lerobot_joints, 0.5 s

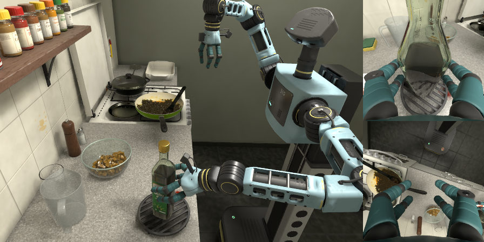R joints 156 26 -123 88 -34 98 118, 403 -124 391, -1 0 -100, -33 94 0, 45, tips 18 -31 131, 19 30 131, -19 30 131, -19 -31 131. L joints 67 90 -76 111 -85 21 -100, 564 347 157, 79 -37 -50, -42 -91 0, 82, tips 19 49 131, 19 -49 131, -19 -49 131, -19 49 131. Torso joints 709. Camera 546 878 713, -3 -85 -53, -100 1 4
{"right_j1.pos": 155.9, "right_j2.pos": 26.0, "right_j3.pos": -123.3, "right_j4.pos": 87.7, "right_j5.pos": -34.3, "right_j6.pos": 98.4, "right_j7.pos": 118.5, "right_grip.pos": 40, "right_thumb_x.pos": 18.5, "right_thumb_y.pos": -30.7, "right_thumb_z.pos": 130.8, "right_index_x.pos": 18.6, "right_index_y.pos": 30.1, "right_index_z.pos": 131.0, "right_middle_x.pos": -18.6, "right_middle_y.pos": 30.1, "right_middle_z.pos": 130.9, "right_ring_x.pos": -18.6, "right_ring_y.pos": -30.7, "right_ring_z.pos": 131.0, "left_j1.pos": 66.7, "left_j2.pos": 90.1, "left_j3.pos": -75.7, "left_j4.pos": 111.3, "left_j5.pos": -85.0, "left_j6.pos": 21.5, "left_j7.pos": -99.6, "left_grip.pos": 74, "left_thumb_x.pos": 18.7, "left_thumb_y.pos": 49.2, "left_thumb_z.pos": 131.0, "left_index_x.pos": 18.6, "left_index_y.pos": -49.2, "left_index_z.pos": 131.1, "left_middle_x.pos": -18.6, "left_middle_y.pos": -49.4, "left_middle_z.pos": 131.0, "left_ring_x.pos": -18.6, "left_ring_y.pos": 48.9, "left_ring_z.pos": 131.0, "t1.pos": 709.3}

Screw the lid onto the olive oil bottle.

{"right_j1.pos": 155.8, "right_j2.pos": 26.0, "right_j3.pos": -123.3, "right_j4.pos": 87.6, "right_j5.pos": -34.3, "right_j6.pos": 98.5, "right_j7.pos": 118.4, "right_grip.pos": 40, "right_thumb_x.pos": 18.5, "right_thumb_y.pos": -30.7, "right_thumb_z.pos": 130.8, "right_index_x.pos": 18.6, "right_index_y.pos": 31.0, "right_index_z.pos": 130.9, "right_middle_x.pos": -18.6, "right_middle_y.pos": 30.9, "right_middle_z.pos": 130.8, "right_ring_x.pos": -18.6, "right_ring_y.pos": -30.8, "right_ring_z.pos": 130.9, "left_j1.pos": 70.3, "left_j2.pos": 107.0, "left_j3.pos": -75.3, "left_j4.pos": 121.0, "left_j5.pos": -65.7, "left_j6.pos": 25.1, "left_j7.pos": -115.0, "left_grip.pos": 74, "left_thumb_x.pos": 18.7, "left_thumb_y.pos": 48.9, "left_thumb_z.pos": 131.0, "left_index_x.pos": 18.6, "left_index_y.pos": -49.7, "left_index_z.pos": 131.1, "left_middle_x.pos": -18.6, "left_middle_y.pos": -49.7, "left_middle_z.pos": 131.0, "left_ring_x.pos": -18.6, "left_ring_y.pos": 49.1, "left_ring_z.pos": 130.9, "t1.pos": 709.3}
